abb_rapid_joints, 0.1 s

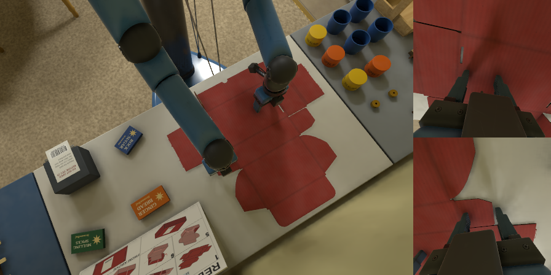R joints -4 26 53 4 -79 6, 573 -163 14, 1 6 -100, -5 -100 -6, 57. L joints -18 10 77 0 -87 16, 473 88 15, 0 0 -100, -3 -100 0, 56. Torso joints 777. Base. Camera 663 -248 804, -24 12 -96, 53 85 -3
T_ROB_R: MoveAbsJ [-4.4,25.9,53.5,3.7,-78.9,6.5], vmax, fine, tool0;
T_ROB_R: g_MoveTo 56.8;
T_ROB_L: MoveAbsJ [-17.9,10.2,76.8,0.0,-86.9,16.1], vmax, fine, tool0;
T_ROB_L: g_MoveTo 55.8;
Set_torso [776.8];
Set_base [0.0,0.0,0.0];

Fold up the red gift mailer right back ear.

T_ROB_R: MoveAbsJ [-5.2,26.8,51.4,4.3,-77.8,7.1], vmax, fine, tool0;
T_ROB_R: g_MoveTo 56.0;
T_ROB_L: MoveAbsJ [-17.7,10.5,74.6,0.2,-85.4,16.1], vmax, fine, tool0;
T_ROB_L: g_MoveTo 56.0;
Set_torso [775.6];
